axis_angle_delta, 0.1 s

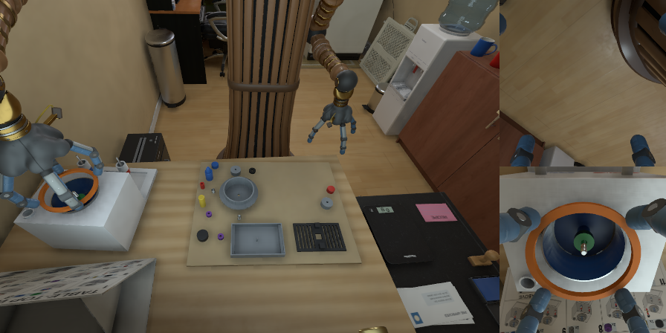R 683 -553 995, 0 0 -100, 74 68 0, 126, tips 0 -72 179, 73 0 179, 0 74 179, -73 0 179. L 201 322 752, 0 11 -99, 20 -97 -10, 195, tips 0 110 179, 110 0 179, 0 -110 179, -110 0 179. Base. Camera 1036 -111 1492, -65 4 -76, 1 100 4

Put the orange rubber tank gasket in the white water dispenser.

right position: 0.0 0.1 0.0; gripper: 11.2; thumb: 0.0 0.2 0.0; index: -0.4 0.1 0.0; middle: 0.0 -0.4 0.0; ring: 0.4 0.0 0.0
base: 0.0 0.0 0.0
